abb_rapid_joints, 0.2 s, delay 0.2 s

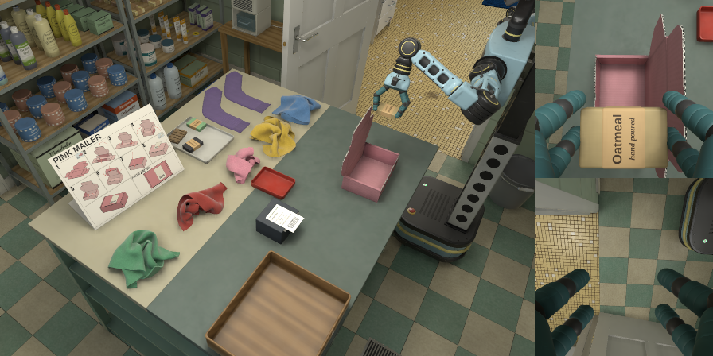R joints 69 147 -100 116 -82 63 53, 80 -586 72, 0 0 -100, -5 100 0, 57, tips 18 -37 131, 19 36 131, -19 37 131, -19 -37 131. L joints 53 104 -28 104 -102 115 0, 319 585 326, -2 42 -91, 100 5 0, 65, tips 19 41 131, 19 -40 131, -19 -44 131, -19 44 131. Torso joints 723. Base. Camera 48 1825 1233, 36 -58 -73, -84 -54 1
T_ROB_R: MoveAbsJ [68.5,146.7,-99.5,116.0,-82.2,63.1,53.2], vmax, fine, tool0;
T_ROB_R: g_MoveTo 57.3;
T_ROB_R: Set_thumb [18.4,-37.0,131.4];
T_ROB_R: Set_index [18.6,36.4,130.6];
T_ROB_R: Set_middle [-18.6,37.0,131.3];
T_ROB_R: Set_ring [-18.6,-36.6,131.3];
T_ROB_L: MoveAbsJ [52.7,103.6,-27.6,104.3,-101.8,114.9,0.0], vmax, fine, tool0;
T_ROB_L: g_MoveTo 64.6;
T_ROB_L: Set_thumb [18.6,40.6,131.3];
T_ROB_L: Set_index [18.6,-40.2,131.2];
T_ROB_L: Set_middle [-18.6,-43.7,131.1];
T_ROB_L: Set_ring [-18.6,43.7,131.1];
Set_torso [723.4];
Set_base [0.0,0.0,0.0];

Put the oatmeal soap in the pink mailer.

T_ROB_R: g_MoveTo 57.4;
T_ROB_R: Set_thumb [18.4,-36.8,131.4];
T_ROB_R: Set_index [18.6,36.6,130.7];
T_ROB_R: Set_middle [-18.6,36.7,131.3];
T_ROB_R: Set_ring [-18.6,-36.5,131.3];
T_ROB_L: MoveAbsJ [52.6,103.5,-27.5,104.3,-101.9,115.0,0.0], vmax, fine, tool0;
T_ROB_L: g_MoveTo 64.4;
T_ROB_L: Set_thumb [18.6,40.9,131.6];
T_ROB_L: Set_index [18.6,-40.6,131.7];
T_ROB_L: Set_middle [-18.6,0.3,120.1];
T_ROB_L: Set_ring [-18.6,-0.3,120.1];
Set_base [-13.7,0.0,0.0];
